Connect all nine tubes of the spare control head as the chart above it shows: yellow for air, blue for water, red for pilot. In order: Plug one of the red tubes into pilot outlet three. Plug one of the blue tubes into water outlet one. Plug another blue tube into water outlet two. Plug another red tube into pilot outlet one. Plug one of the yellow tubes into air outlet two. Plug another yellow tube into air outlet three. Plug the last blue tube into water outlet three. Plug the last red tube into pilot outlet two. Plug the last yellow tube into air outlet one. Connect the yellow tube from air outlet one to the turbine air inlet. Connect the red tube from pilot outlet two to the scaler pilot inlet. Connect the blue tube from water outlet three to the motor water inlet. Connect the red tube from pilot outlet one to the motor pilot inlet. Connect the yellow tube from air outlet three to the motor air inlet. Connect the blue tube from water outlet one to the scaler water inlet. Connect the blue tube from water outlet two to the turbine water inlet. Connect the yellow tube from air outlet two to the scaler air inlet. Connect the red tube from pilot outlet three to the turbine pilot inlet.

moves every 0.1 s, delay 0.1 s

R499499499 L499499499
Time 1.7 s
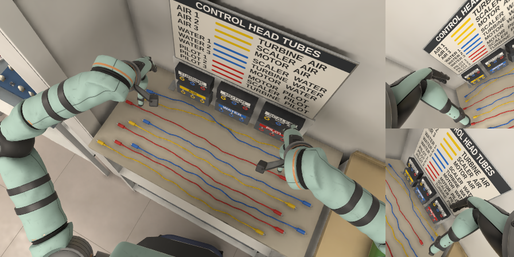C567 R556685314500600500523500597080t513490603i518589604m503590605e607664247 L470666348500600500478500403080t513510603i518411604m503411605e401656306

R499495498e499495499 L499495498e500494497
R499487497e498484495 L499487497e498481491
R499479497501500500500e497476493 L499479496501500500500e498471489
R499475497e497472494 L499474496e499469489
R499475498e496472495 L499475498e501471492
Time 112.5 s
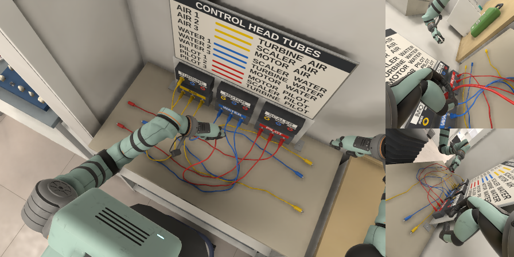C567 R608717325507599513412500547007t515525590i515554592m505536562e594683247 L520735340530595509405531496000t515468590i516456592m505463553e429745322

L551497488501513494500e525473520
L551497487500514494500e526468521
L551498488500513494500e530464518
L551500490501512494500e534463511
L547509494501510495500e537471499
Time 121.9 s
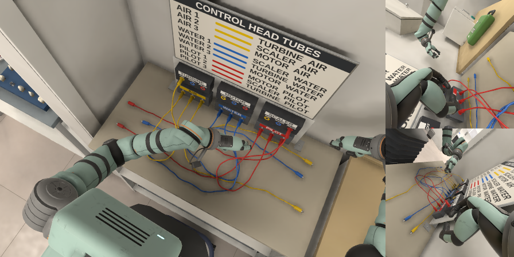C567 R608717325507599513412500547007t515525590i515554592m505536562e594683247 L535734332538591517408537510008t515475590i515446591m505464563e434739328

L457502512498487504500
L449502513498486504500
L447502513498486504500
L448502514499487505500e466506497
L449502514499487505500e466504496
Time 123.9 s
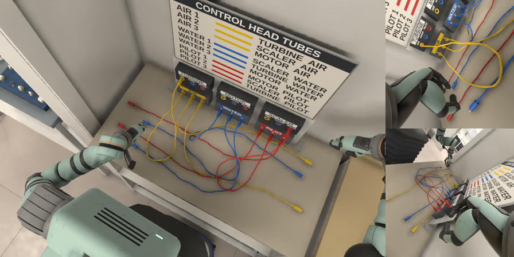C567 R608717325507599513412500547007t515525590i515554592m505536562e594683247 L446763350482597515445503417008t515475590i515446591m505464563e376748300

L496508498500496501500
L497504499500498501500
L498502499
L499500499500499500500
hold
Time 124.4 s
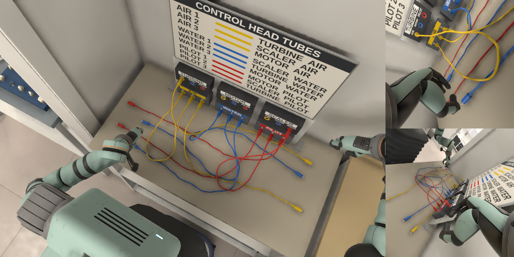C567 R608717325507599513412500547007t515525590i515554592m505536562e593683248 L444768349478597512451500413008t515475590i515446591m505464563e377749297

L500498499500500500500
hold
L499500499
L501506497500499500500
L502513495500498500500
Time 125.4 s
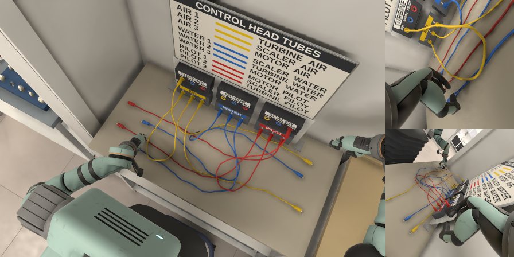C567 R608717325507599513412500547007t515525590i515554592m505536562e594683247 L446778347477597511454500411008t515475590i515446591m505464563e377751293

L499503500
Lt500497500i501505500
Li501505500
L499499499t500498500i501505500
Lt500497500i500505500
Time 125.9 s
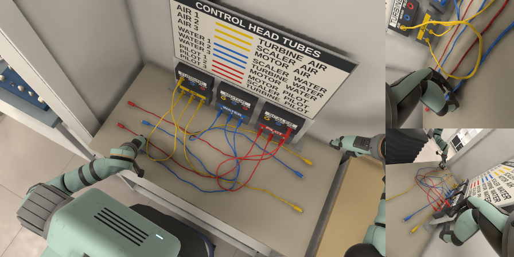C567 R608717325507599513412500547007t515525590i515554592m505536562e593683248 L446781347477597511454500411000t515471590i516452592m505464563e377751293

Lt500497500i500504500
Lt501496498i501504498m500500499
Lt502487492i503512491m500500498
Lt503480487i504519485m500500497
Lt503479486i504520484m500500497
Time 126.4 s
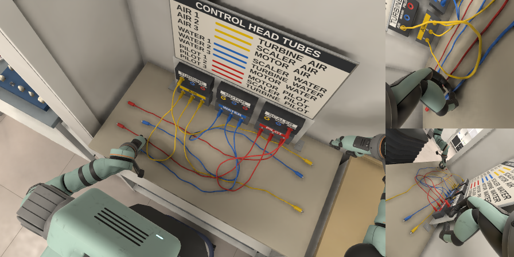C567 R608717325507599513412500547007t515525590i515554592m505536562e593683248 L446781347478597511454500411000t515469590i516456592m505464562e377751293

Lm500500497
Lm500500497
Lt503479486
L500499500m500500497
L501499500
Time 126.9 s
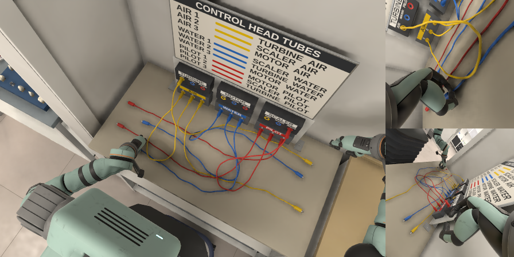C567 R608717325507599513412500547007t515525590i515554592m505536562e593683248 L446781347478597511454500411000t515468590i516456592m506463557e377751293

Li505520483m500500498
hold
L499499499m500499498
hold
L499495499
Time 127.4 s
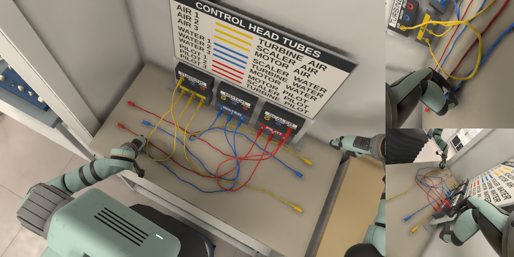C567 R608717325507599513412500547007t515525590i515554592m505536562e593683248 L446781347478597511454500411000t515468590i516456592m506463554e377751293

L499487500e501500505
L501476500500502500500t503481487i505519485e503499509
L504466500499506499500t502482488i504517486
L506460501499511499500
L508457501499515500500t503481487i505518485
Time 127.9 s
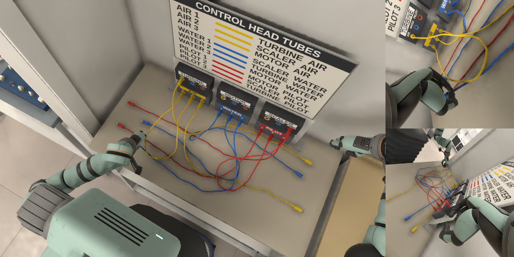C567 R608717325507599513412500547007t515525590i515554592m505536562e593683248 L447769347479597512448500414000t515468590i516456592m506462553e378750296

L510456501498517500500
L513458502498518499500t503480487i505519484
L518463502498517499500
L523469502498517500500t503479486i505520483
L527474502498518500500
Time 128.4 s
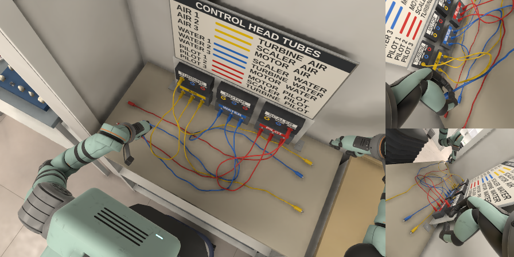C567 R608717325507599513412500547007t515525590i515554592m505536562e594683247 L456747349485598515423498436000t515468590i516456592m506462553e385747312

L531479502497518499500
L534483502497517499500
L537487502498517499500
L540489502498518498500e537497514
L543492502498518498500e540499510
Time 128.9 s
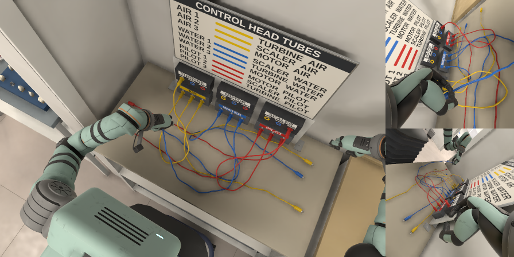C567 R608717325507599513412500547007t515525590i515554592m505536562e594683247 L475738350490598515406496465000t515468590i516456592m506462553e399739329

L544494502498517498500e541496509
L544494502498517498500e541495506
L544494502499517498500e541493505
L545495502499518498500e541490503
L544498503498518499500e540490501
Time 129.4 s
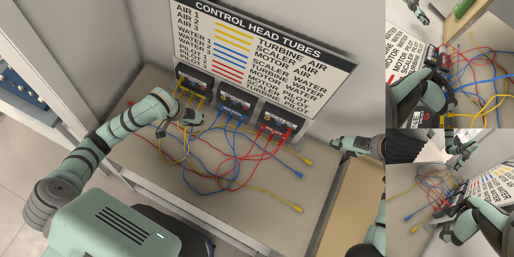C567 R608717325507599513412500547007t515525590i515554592m505536562e594683247 L500735352497599514400497499000t514468590i516456592m506462553e421736334

L541501504498517499500e538489499
L537508506499517498500e533492496
L531517509499516498500e527492495
L524520511499513498500e518489500
L518515513500509498500e512486506
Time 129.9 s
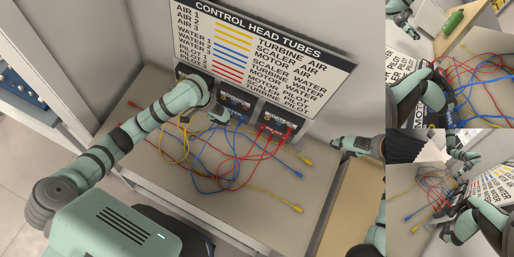C567 R608717325507599513412500547007t515525590i515554592m505536562e594683247 L522740356502600510405499531000t514468590i516456593m506462553e440730334

L512509513500505499500e508486507
L506504510e505489506
L503500507e503492503
L501500504
hold
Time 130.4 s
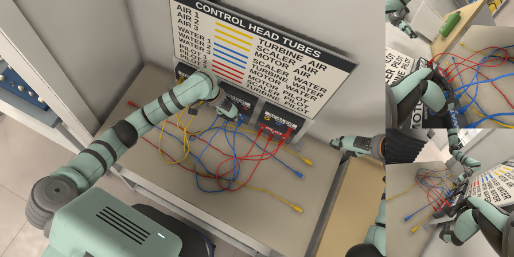C567 R608717325507599513412500547007t515525590i515554592m505536562e594683247 L527743362503600509407500538000t514468590i516456593m506462553e444723337

hold
L498498500
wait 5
L498498499
hold
hold
L499498501496499501500
L499498504492498503500
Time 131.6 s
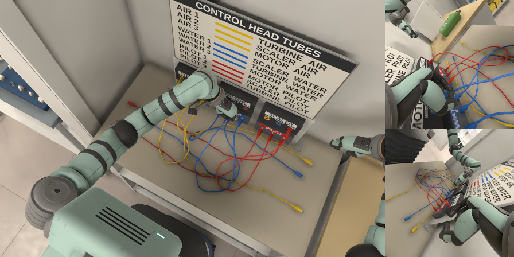C567 R608717325507599513412500547007t515525590i515554592m505536562e594683247 L527743362503600509407500538000t514468590i516456593m506462553e444723337

L499498504491498503500
L500498504492499502500
L501498505496499502500
L501497505499499501500
L500498504
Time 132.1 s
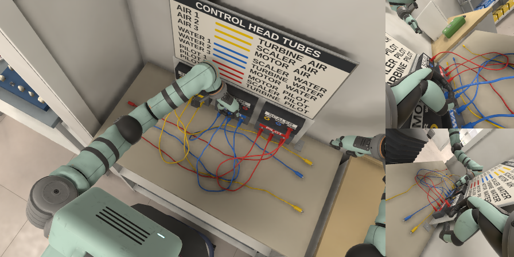C567 R608717325507599513412500547007t515525590i515554592m505536562e594683247 L528743365498600496406500535000t514468590i516456593m506462553e448717339

L500498504
L501497503
L501496503501500499500
L500496503505500498500
L500496503509500497500
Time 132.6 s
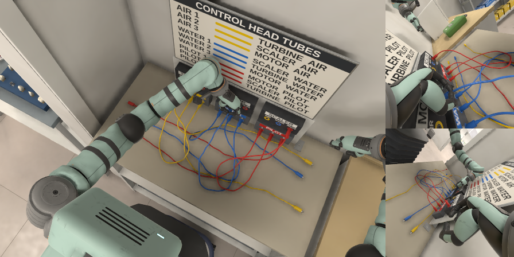C567 R608717325507599513412500547007t515525590i515554592m505536562e594683247 L529743367499600496406500535000t514468590i516456593m506462553e450715339

hold
L500498502502500499500
L500498502501500499500
hold
hold
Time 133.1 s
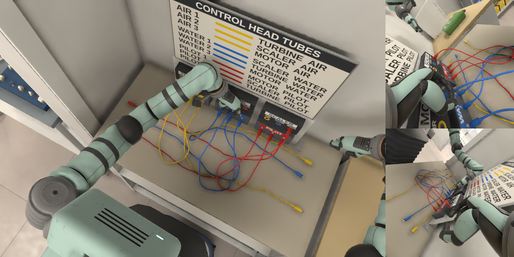C567 R608717325507599513412500547007t515525590i515554592m505536562e594683247 L529743367501600504406500535000t515468591i516456593m506462553e449717339

L500497504
L501497505
L502497507
L503497508
L502497508
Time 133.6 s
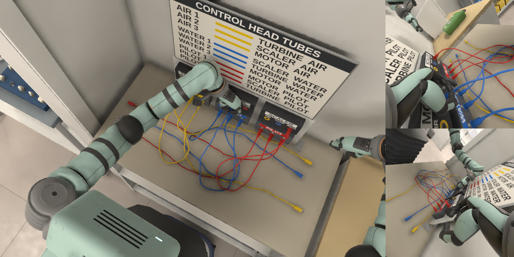C567 R608717324507599513412500547007t515525590i515554592m505536562e594683247 L530742368502600504406500535000t515468591i516456593m506462553e450716339

L501498507
hold
L501498506
L501498504
L500498502
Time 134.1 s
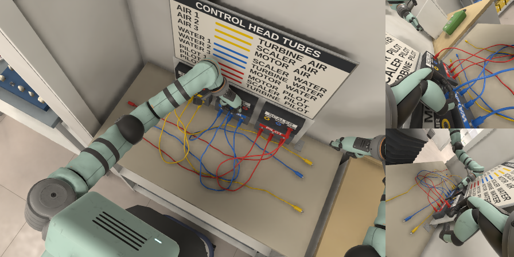C567 R608717324507599513412500547007t515525590i515554592m505536562e593683248 L530742369502600504406500535000t515468591i516456593m506462553e451714339

L499498501
L498498499
hold
hold
hold
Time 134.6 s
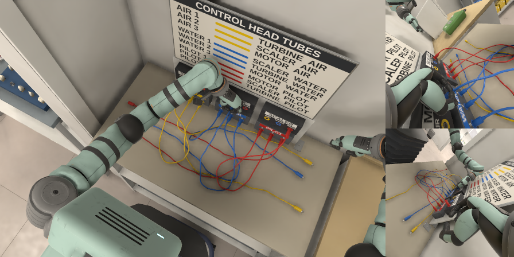C567 R608717325507599513412500547007t515525590i515554592m505536562e594683248 L530742369502600504406500535000t515468591i516456593m506462553e449716339

L498498499
L498498498t503479485
Lt502485490i503514488m500500502
Lt501497497i501501495m500501506
L498498499500500500500t500506500i499492499m500501507
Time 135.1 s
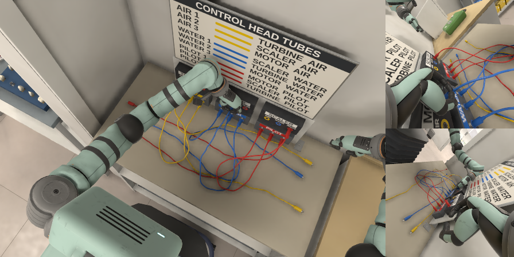C567 R608717325507599513412500547007t515525590i515554592m505536562e594683247 L530742369502600504406500535000t515468590i516456593m506463554e449716339

Lt500508500i498490499m500500505
Lt500508501i498491500m500500504
Lt500504500i499496500m500500502
Lt500501500m500500502
L498497499i500501500
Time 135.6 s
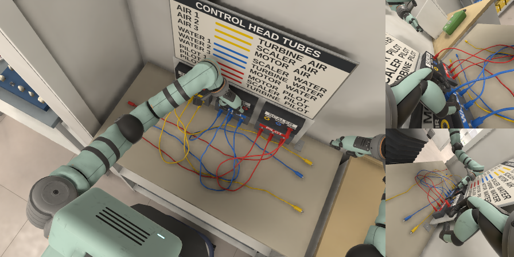C567 R608717325507599513412500547007t515525590i515554592m505536562e594683247 L530742368502600504406500535009t515476590i515445591m506464562e449716339

L497490497t500499500
L494482494
L486480485500498500500
L476482476500497500500
L466487470500495500500
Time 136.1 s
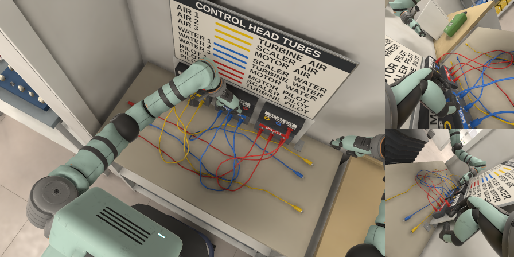C567 R608717325507599513412500547007t515525590i515554592m505536562e594683247 L526736364502600505405500533007t515475590i515446591m506463562e446717340

L459493468500493501500
L453498475500490501500
L449501486501487501500e454516498
L448502496501485502500e453512497
L446504502501484502500e451507496
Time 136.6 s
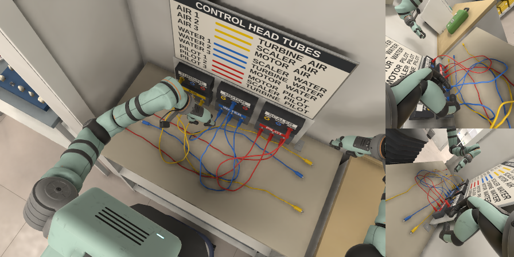C567 R608717325507599513412500547007t515525590i515554592m505536562e594683247 L502734352500600508401499514007t515475590i515446591m506463562e422727340

L446504505501483502500e450505493
L446504505501483502500e451503490
L446504505501483502500e451501486
L446504505502483502500e452499483
L446504505502483502500e454498479
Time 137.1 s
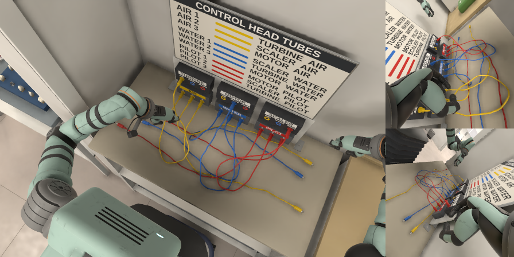C567 R608717325507599513412500547007t515525590i515554592m505536562e594683247 L472736354495599511402497481007t515475590i515446591m506463562e394730335

L447505505502482502500e456499476
L451507506502482502500e462500474
L455511508502482502500e469503472
L461514509503481502500e477506472
L467517509503481502500e484509474
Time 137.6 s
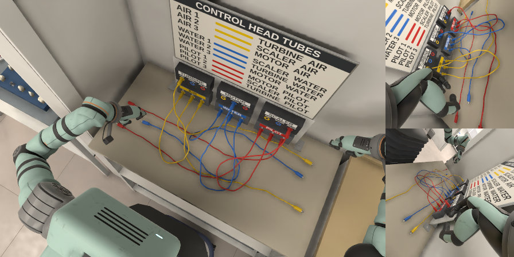C567 R608717325507599513412500547007t515525590i515554592m505536562e594683247 L446741358489599512414496449007t515475590i515446591m506463562e371731320

L472520509502482502500e491511476
L476522510502481502500e497514477
L481524511503481502500
L484526511503482502500
L487528511503482502500
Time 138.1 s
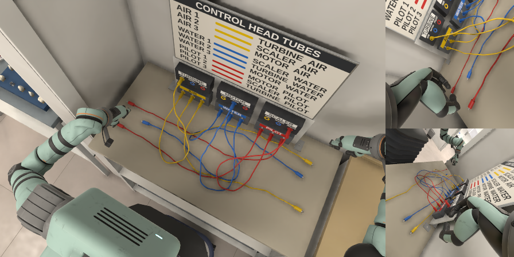C567 R608717325507599513412500547007t515525590i515554592m505536562e594683247 L432753364482598511437497422007t515475590i515446591m506463562e367738307

L491527511503483502500
L494524509503486501500
L496519507502489501500
L497512505501492501500
L498507502501495500500
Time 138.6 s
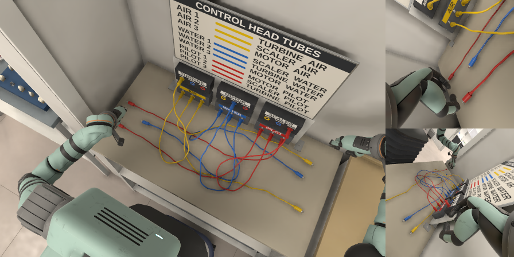C567 R608717325507599513412500547007t515525590i515554592m505536562e594683247 L428766369477597509460499408007t515475590i515446591m506463562e372745301

L498504501
L499501500501499500500
L499500500
hold
hold
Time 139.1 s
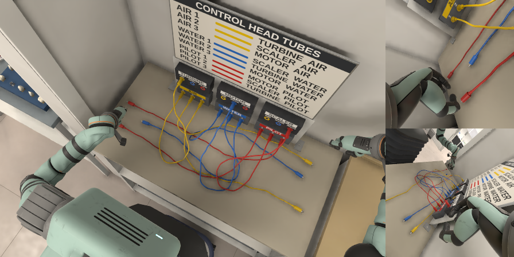C567 R608717325507599513412500547007t515525590i515554592m505536562e594683247 L428769370477597509463500407007t515475590i515446591m506463562e373746300

hold
L502505497
L504513495500501500500
L505518495500502500500
L504520495
L502517496500501500500
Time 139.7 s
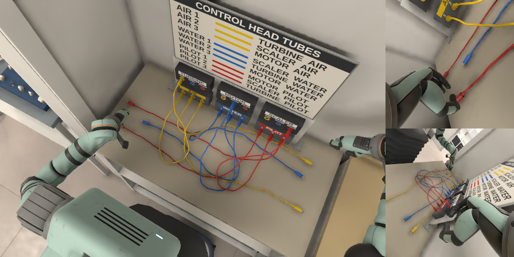C567 R608717325507599513412500547007t515525590i515554592m505536562e594683247 L430774368477597510462500408007t515475590i515446591m506463562e374747298

L501511498t500499500i500502500
L500506499t500496500i500505500
L499503500
Li501505500
L499499499i501505500
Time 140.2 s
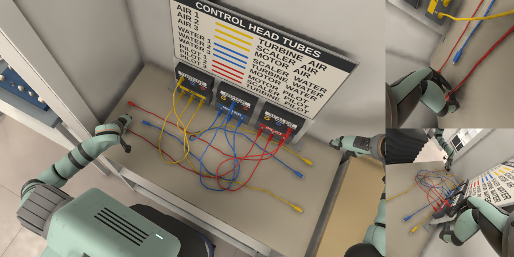C567 R608717325507599513412500547007t515525590i515554592m505536562e594683247 L430780368477597510461500408003t515472590i515450591m506463562e374748296

Lt500498500i501505500
Lt500498500i500505500
Lt500497500i500504500
Lt501494497i501507496m500500499
Lt502484491i503515489m500500497
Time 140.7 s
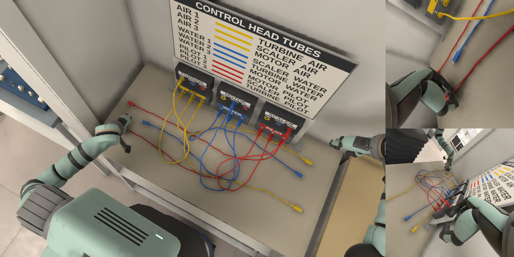C567 R608717325507599513412500547007t515525590i515554592m505536562e594683247 L430781368477597510461500408000t514470591i516455593m506463562e374748296

Lt503478485i505520483
Lm500500497
Lm500500497
hold
Lt504479486m500500497
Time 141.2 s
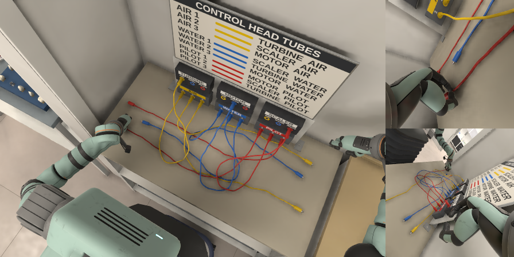C567 R608717325507599513412500547007t515525590i515554592m505536562e594683247 L430781368477597510461500408000t514468590i516456592m506463557e374748296

L500499499
hold
L500499500i505520483m500500498
hold
hold
Lm500499498
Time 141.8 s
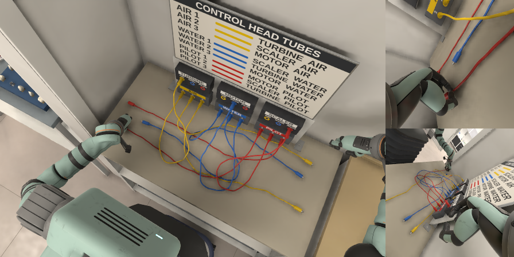C567 R608717325507599513412500547007t515525590i515554592m505536562e594683247 L431781368477597510461500408000t514468590i516456592m506463554e374748296

L499494499
L499485499
L502474499500503500500
L505463499499507500500
L507455498499511500500
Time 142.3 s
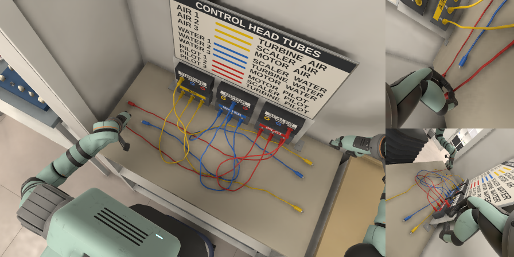C567 R608717325507599513412500547007t515525590i515554592m505536562e594683247 L431772368477597510458500409000t515468590i516456592m506462552e374747298

L510449498498515499500
L516450498498517499500
L522455496498518499500
L528461494498519499500
L534469493498519499500
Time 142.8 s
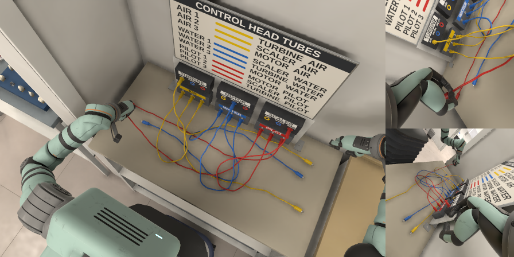C567 R608717325507599513412500547007t515525590i515554592m505536562e594683247 L441747366482597514432498426000t515468590i516456592m506462552e374740313

L540477492497519499500
L546483490497519499500e532493530
L550488489498518499500e538498525
L551491489498518499500e541499521
L552493488498518498500e543500517
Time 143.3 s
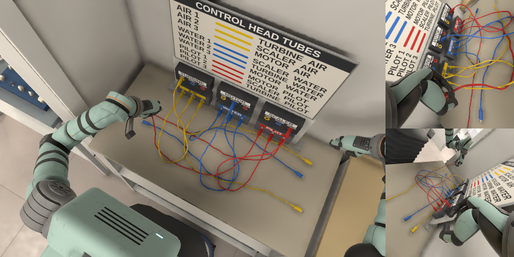C567 R608717325507599513412500547007t515525590i515554592m505536562e594683247 L466738362488598515411496455000t515468590i516456592m506462552e388734330

L553495488498518498500e545500513
L553495488498518498500e547498510
L552494488498518498500e547497507
L552494488498518498500e547496504
L552495488498518498500e548493502
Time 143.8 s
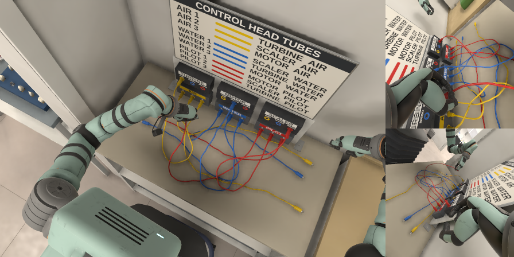C567 R608717325507599513412500547007t515525590i515554592m505536562e594683247 L496735356495599514401496488000t515468590i516456592m506462552e413732338

L552496489498518498500e547492499
L552497490498518498500e548490496
L550503492499518498500
L545513496499518498500
L535519502499515498500e527487497
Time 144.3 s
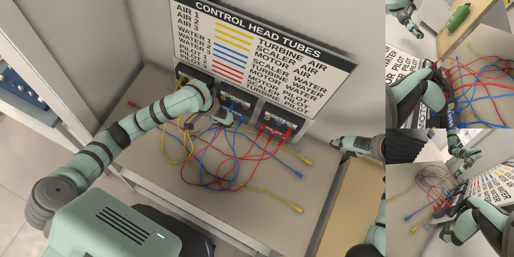C567 R608717325507599513412500547007t515525590i515554592m505536562e594683247 L525736352500599511403498523000t515468590i516456592m506462552e439726337

L525518508499511498500e516483503
L516512511500506498500e511483505
L508505510e507487504
L503501507500500499500e504491503
L501499504e503492503
